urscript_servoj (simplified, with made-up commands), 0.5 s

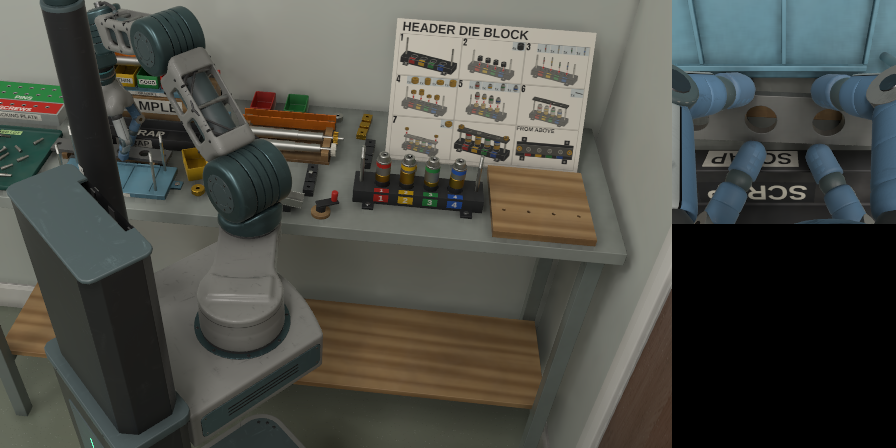R joints -49 -44 40 75 0 65 5, 143 596 35, 0 0 -100, 3 100 0, 59, tips 0 -40 157, 39 0 158, 0 38 158, -33 0 157. Torso joints 545. Base. Camera -379 -703 963, 51 56 -65, 76 -65 3
servoj([-0.8556, -0.7691, 0.7006, 1.3044, -0.0032, 1.1384, 0.0844])
rq_move(161)
set_thumb([0.000, -0.040, 0.157])
set_index([0.039, 0.000, 0.158])
set_middle([0.000, 0.038, 0.158])
set_ring([-0.033, 0.000, 0.157])
set_torso([0.545])
set_base([0.000, 0.000, 0.0000])

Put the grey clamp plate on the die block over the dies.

servoj([-0.8552, -0.7696, 0.7015, 1.3049, -0.0016, 1.1365, 0.0824])
rq_move(151)
set_thumb([0.000, -0.042, 0.157])
set_index([0.043, 0.000, 0.157])
set_middle([0.000, 0.043, 0.157])
set_ring([-0.041, 0.000, 0.157])
set_base([0.000, 0.000, -0.0003])
